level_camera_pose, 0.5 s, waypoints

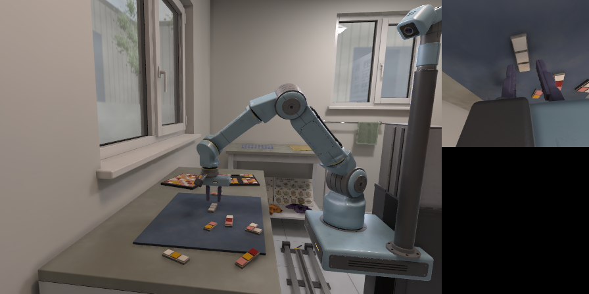R -39 332 906, 0 100 0, 98 0 -18, 32. Base. Camera 386, 0 15 99, 100 -1 0
R490583477500600500598500482032 B500500500

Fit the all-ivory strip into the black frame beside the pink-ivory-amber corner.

R490590476500600500598500482032
